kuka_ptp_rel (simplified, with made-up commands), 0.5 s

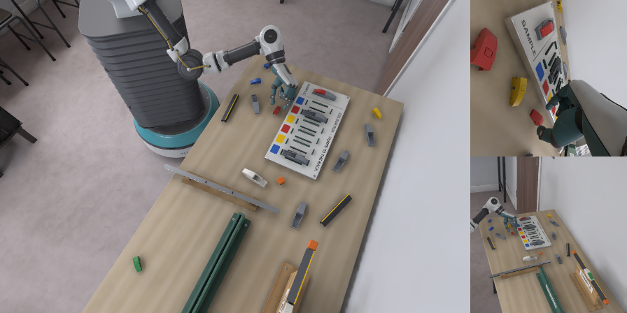R joints 28 29 86 -24 -92 16, 458 -561 33, -43 -49 -75, 75 -66 0, 19, tips 15 23 124, 15 70 125, 6 44 74, -10 40 66, -22 39 59. Torso joints 241. Base. Camera 201 -1132 825, 6 45 -89, 98 -21 -4

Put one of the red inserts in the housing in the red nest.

PTP_REL {A1 -2.10, A2 1.24, A3 -0.16, A4 1.32, A5 1.46, A6 1.63}
